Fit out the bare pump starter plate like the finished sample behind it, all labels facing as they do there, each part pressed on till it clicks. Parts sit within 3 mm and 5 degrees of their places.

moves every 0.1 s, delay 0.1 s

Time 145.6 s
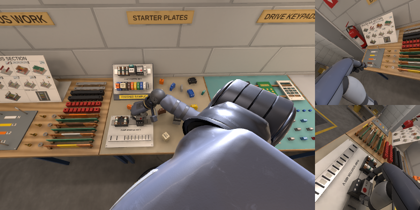C557 R473664329499600501400499498021t515523624i516572625m506545562r490543556l478541551e565623291 L358573247500600500570500428096t515512623i521394624m504394625r487393622l472396602e382575168 E456557

R501491500t499497500i499503500e498500499
R502482501500501500500t499500500i500500499
R508470507500503500500t500495500i500504500m500500501r500500501l500500501
R515463514500506500500t500495500m500499506r500499502
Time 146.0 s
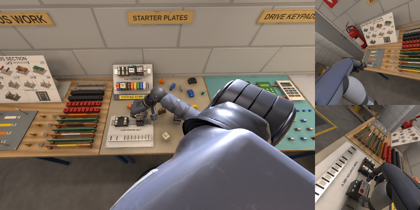C557 R474659329499600501400499499025t514520624i515574625m506545562r490543556l478541551e564624291 L358573247500600500570500428096t515512623i521394624m504394625r487393622l472396602e382575168 E456557

R525468524499511500500t501495500m500500507r500498506l501498505
R533480530499515500500m500500506r500499504l500499504
R538491534500516500500m500500506e518493495
R539498535500516500500m500499505r500500502l500500502e515495492
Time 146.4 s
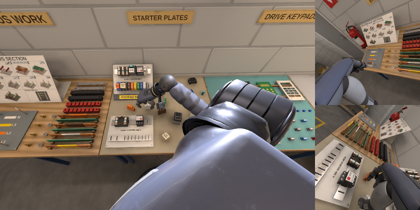C557 R485647340499600501401499516032t514515624i515578626m506544570r490541561l478540556e571620294 L358573247500600500570500428096t515512623i521394624m504394625r487393622l472396602e382575168 E456557

R539503535500517499500
R538505535500517499500r500500502
R538506536500517499500r500500502l500500502
R539506536500517500500r500500502
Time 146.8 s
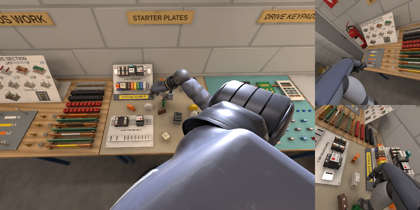C557 R502648355499600501408499539031t514515624i515578626m506543574r490541563l478540557e577618291 L358573247500600500570500428096t515512623i521394624m504394625r487393622l472396602e382575168 E456557

R540506535500517500500r500500502e503498497
R539505535501517499500l501499501e501499499
R538505536500517499500r500499501e500499503
R538505536500517499500e500499506
